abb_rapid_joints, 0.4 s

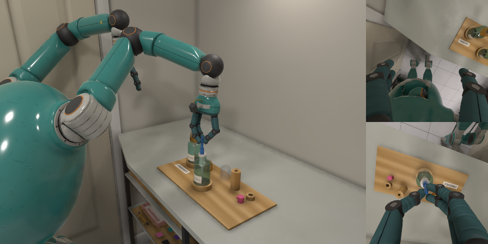R joints 155 15 114 115 54 78 4, 362 -431 184, -7 7 -99, 0 100 7, 0, tips 0 -10 145, 12 7 147, -12 4 145. L joints 153 37 -78 89 -51 96 -2, 366 -65 319, 0 0 -100, 0 -100 0, 126, tips 0 75 145, 12 -74 147, -12 -74 147. Torso joints 384. Camera -326 -880 533, 75 57 -33, 61 -80 -1
T_ROB_R: MoveAbsJ [155.2,14.8,113.6,114.5,54.0,78.2,4.0], vmax, fine, tool0;
T_ROB_R: g_MoveTo 0.0;
T_ROB_R: Set_thumb [0.0,-10.4,144.9];
T_ROB_R: Set_index [11.5,6.7,147.3];
T_ROB_R: Set_middle [-11.5,4.1,144.8];
T_ROB_L: MoveAbsJ [153.4,37.3,-78.5,89.3,-51.3,96.4,-1.7], vmax, fine, tool0;
T_ROB_L: g_MoveTo 126.1;
T_ROB_L: Set_thumb [0.0,75.2,145.4];
T_ROB_L: Set_index [11.5,-74.1,146.5];
T_ROB_L: Set_middle [-11.5,-74.1,146.5];
Set_torso [383.5];

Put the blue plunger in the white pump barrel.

T_ROB_R: MoveAbsJ [154.1,15.8,117.2,116.1,56.2,74.0,3.3], vmax, fine, tool0;
T_ROB_R: Set_thumb [0.0,-6.2,143.2];
T_ROB_R: Set_index [11.5,-0.8,143.8];
T_ROB_R: Set_middle [-11.5,3.9,144.8];
T_ROB_L: MoveAbsJ [153.2,37.3,-78.5,89.3,-51.3,96.3,-1.7], vmax, fine, tool0;
Set_torso [384.6];
